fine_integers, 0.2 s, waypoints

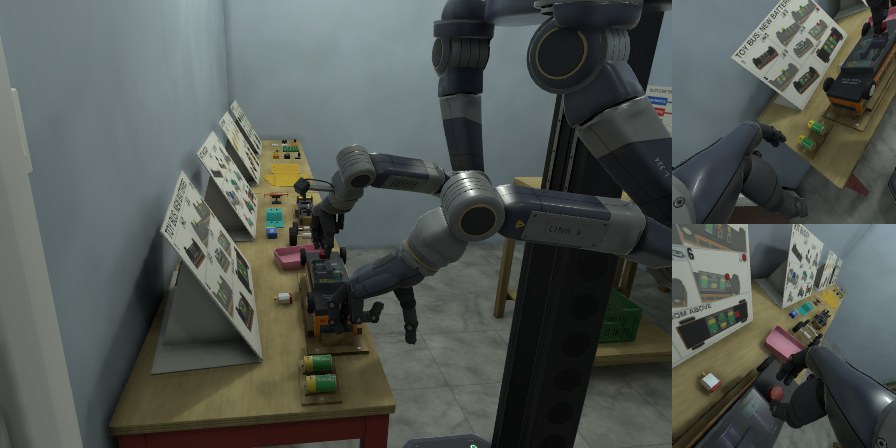R 380 -149 120, 1 1 -100, 26 -96 0, 28, tips 16 26 125, 24 68 125, 7 69 126, -10 40 66, -21 39 60. L 350 254 153, 0 0 -100, -91 42 0, 90, tips 15 5 124, 23 -99 126, 6 -100 125, -10 -40 66, -21 -39 60. Base. Camera 495 844 530, -13 -93 -34, -99 13 2
38043,-14932,11962,-31099,-4163,-237,2796,1551,2574,12451,2408,6847,12523,696,6894,12578,-1032,3994,6605,-2107,3947,5963,34973,25428,15278,16892,-26437,36,8950,1514,528,12407,2345,-9894,12571,584,-9952,12526,-1003,-3966,6564,-2139,-3897,5953,0,0,0

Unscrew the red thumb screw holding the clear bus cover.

37921,-14801,11311,-31432,-58,-5,2769,1562,2599,12454,2413,6852,12527,695,6902,12584,-1043,3992,6592,-2061,3950,5984,35047,25462,15235,16884,-26432,39,8978,1507,544,12402,2419,-9955,12528,587,-9934,12526,-1012,-3971,6562,-2064,-3917,6012,0,8,2
